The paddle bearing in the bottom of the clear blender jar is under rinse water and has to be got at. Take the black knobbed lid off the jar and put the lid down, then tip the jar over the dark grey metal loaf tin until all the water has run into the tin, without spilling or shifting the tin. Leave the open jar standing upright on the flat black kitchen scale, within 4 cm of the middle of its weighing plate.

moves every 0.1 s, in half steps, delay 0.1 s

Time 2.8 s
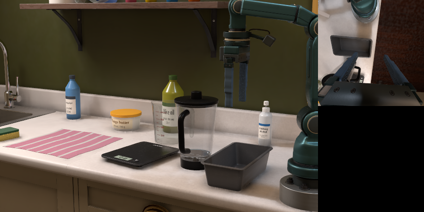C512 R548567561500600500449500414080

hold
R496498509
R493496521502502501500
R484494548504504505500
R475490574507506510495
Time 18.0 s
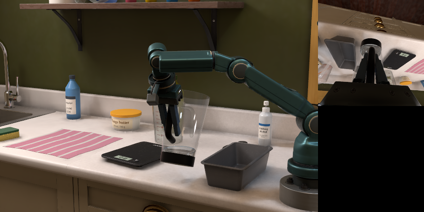C512 R508590574515593533410499543018

R549456407471516514500
R560474431468520513500
R559488450466520514500
R550500465466518518500
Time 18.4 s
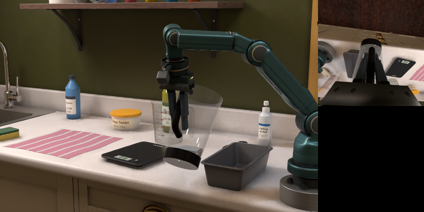C512 R514582557507599515413498550018

R542506474468518519500
R534506480472516518500
R527506484477512515500
R520502490484508511500
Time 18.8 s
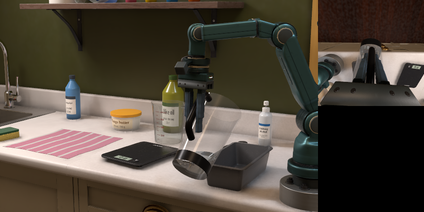C512 R521583552495600494419499559018

R516502491490506507500
hold
hold
R501496502500500500500
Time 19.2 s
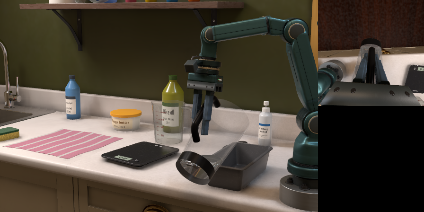C512 R524584550489598486422500562018

hold
hold
R502494501495500504500
R503492503491500507500
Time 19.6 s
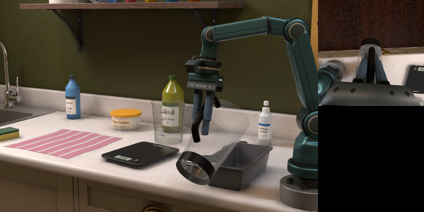C512 R524584550489598486422500562018

R506490507483500513500
R507490509480500516500
R509490510478500517500
R509490510481500514500
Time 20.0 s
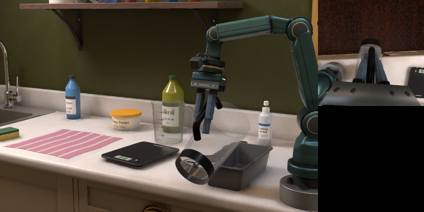C512 R525583551482596477422500562018

R507490510487500512500
R507490509490500509500
R504492507492500508500
R505494505493500506500
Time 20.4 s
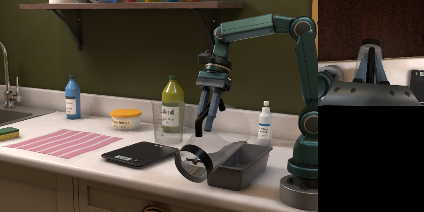C512 R526582552474591468422500562018

R504494505493500504500
R505494505493500504500
R504494505493500504500
R505494505493500506500
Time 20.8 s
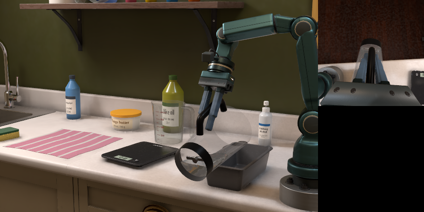C512 R527582553471588463422500562018

R505494505493500506500
R506492507493500506500
R504492505493500504500
R504492507495500504500
